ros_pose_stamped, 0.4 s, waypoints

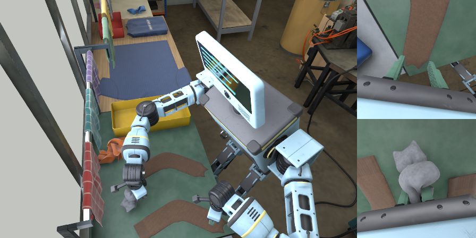R 602 -62 46, 4 0 -100, 4 -100 0, 18. L 381 202 84, 0 0 -100, -82 -57 0, 53. Base. Camera 714 411 1086, -38 -55 -75, -83 55 2
right_pose: {position: {x: 0.6024, y: -0.0615, z: 0.0458}, orientation: {x: 1.000, y: 0.019, z: 0.018, w: 0.001}}
right_gripper: {position: 0.0179}
left_pose: {position: {x: 0.3805, y: 0.2024, z: 0.0837}, orientation: {x: -0.886, y: 0.464, z: -0.002, w: 0.002}}
left_gripper: {position: 0.0532}
base: {forward: 0.0000, left: 0.0000, turn_left: 0.000}

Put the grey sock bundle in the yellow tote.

right_pose: {position: {x: 0.5778, y: -0.0857, z: 0.0985}, orientation: {x: 0.999, y: -0.004, z: 0.043, w: 0.000}}
right_gripper: {position: 0.0092}
left_pose: {position: {x: 0.3807, y: 0.2023, z: 0.0839}, orientation: {x: -0.886, y: 0.464, z: -0.002, w: 0.002}}
base: {forward: -0.0002, left: 0.0002, turn_left: 0.000}
